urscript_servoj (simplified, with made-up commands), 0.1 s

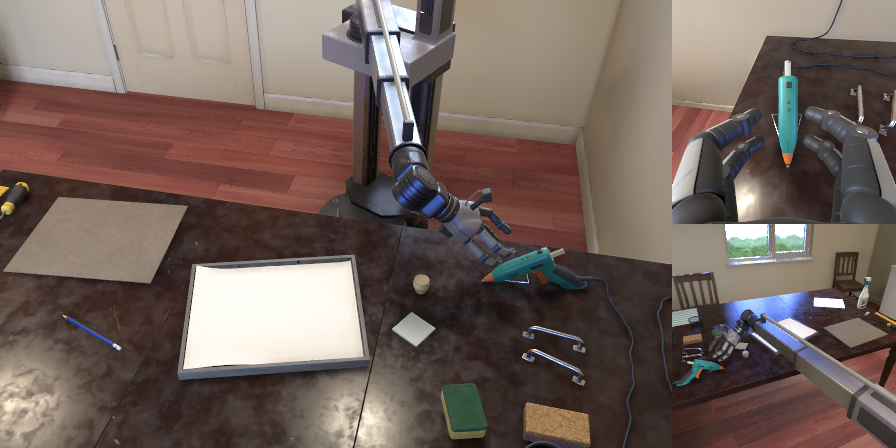R joints -41 228 265 53 -85 4, 667 802 113, -47 65 -60, 82 58 0, 47, tips 18 -32 146, 18 32 147, -18 32 147, -18 -32 147. Torso joints 690. Camera 1646 1136 1025, -59 -47 -66, -62 78 -1
servoj([-0.7196, 0.228, 0.265, 0.9311, -1.4902, 0.0643])
rq_move(159)
set_thumb([0.018, -0.032, 0.146])
set_index([0.018, 0.032, 0.147])
set_middle([-0.018, 0.032, 0.147])
set_ring([-0.018, -0.032, 0.147])
set_torso([0.690])

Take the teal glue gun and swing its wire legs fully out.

servoj([-0.7182, 0.228, 0.265, 0.9393, -1.4907, 0.0628])
rq_move(160)
set_torso([0.662])
